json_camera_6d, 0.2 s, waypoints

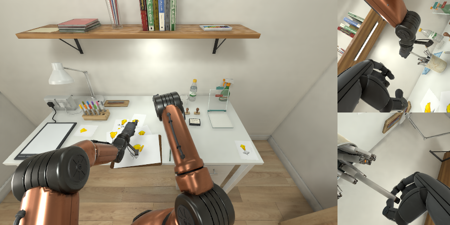R -58 -111 968, 39 -44 81, -90 -34 26, 2, tips 14 27 90, 16 44 92, 5 38 53, -9 36 47. L -194 89 763, 0 5 100, -29 96 -5, 15, tips 14 -20 90, 14 -59 92, 5 -36 62, -8 -34 56. Camera 770, 0 -74 -68
{"right": {"position": [-0.058, -0.111, 0.968], "rotation": [-0.164, 0.831, 0.531, -0.904, -0.341, 0.256], "gripper": 0.002, "thumb": [0.014, 0.027, 0.090], "index": [0.016, 0.044, 0.092], "middle": [0.005, 0.038, 0.053], "ring": [-0.009, 0.036, 0.047]}, "left": {"position": [-0.194, 0.089, 0.763], "rotation": [0.958, 0.287, -0.015, -0.287, 0.957, -0.047], "gripper": 0.015, "thumb": [0.014, -0.020, 0.090], "index": [0.014, -0.059, 0.092], "middle": [0.005, -0.036, 0.062], "ring": [-0.008, -0.034, 0.056]}}

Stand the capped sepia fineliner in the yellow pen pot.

{"right": {"position": [-0.057, -0.097, 0.986], "rotation": [-0.164, 0.831, 0.531, -0.905, -0.341, 0.255], "gripper": 0.000, "thumb": [0.014, 0.030, 0.088], "index": [0.017, 0.039, 0.089], "middle": [0.005, 0.038, 0.053], "ring": [-0.009, 0.036, 0.047]}, "left": {"position": [-0.194, 0.089, 0.763], "rotation": [0.958, 0.287, -0.015, -0.288, 0.957, -0.047], "gripper": 0.015, "thumb": [0.014, -0.020, 0.090], "index": [0.014, -0.059, 0.092], "middle": [0.005, -0.036, 0.062], "ring": [-0.008, -0.034, 0.055]}}
